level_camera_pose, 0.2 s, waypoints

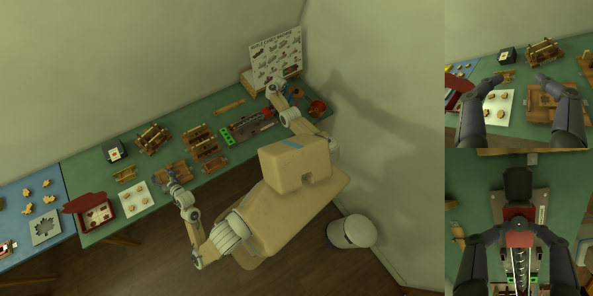R 333 1193 902, 0 100 1, 43 1 -90, 21, tips 0 -19 145, 0 19 145. L -312 1064 382, -65 37 66, 76 28 59, 51, tips 0 34 145, 0 -33 146. Base. Camera 1303, 1 89 45, 100 -1 0
R583798476500600501543501410021t500500500i500500500 L422766346435537566576528559051t500500500i500500500 B500500500

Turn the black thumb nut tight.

R584798476500600501541501409006t500515493i500477489
